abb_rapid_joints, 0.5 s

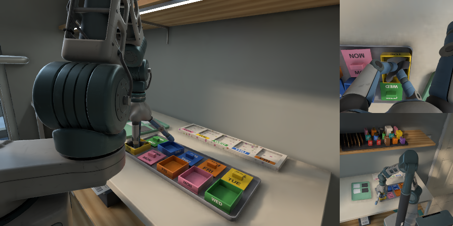R joints 27 -68 17 127 0 36 -8, 441 125 808, 0 0 -100, 66 75 0, 1, tips 0 -9 157, 126 0 136, 0 10 157, -126 0 136. Torso joints 526. Base. Camera 94 -367 1102, 69 66 -28, 70 -71 5
MoveAbsJ [27.0,-67.5,16.7,127.0,-0.2,36.4,-8.1], vmax, fine, tool0;
g_MoveTo 0.5;
Set_thumb [0.0,-9.5,157.0];
Set_index [126.1,0.0,135.8];
Set_middle [0.0,10.1,157.3];
Set_ring [-126.1,0.0,135.8];
Set_torso [526.0];
Set_base [0.0,0.0,0.0];

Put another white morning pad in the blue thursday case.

g_MoveTo 25.0;
Set_thumb [0.0,-22.5,157.0];
Set_middle [0.0,22.6,157.2];
Set_ring [-126.1,0.0,135.7];
Set_base [0.1,0.0,0.0];
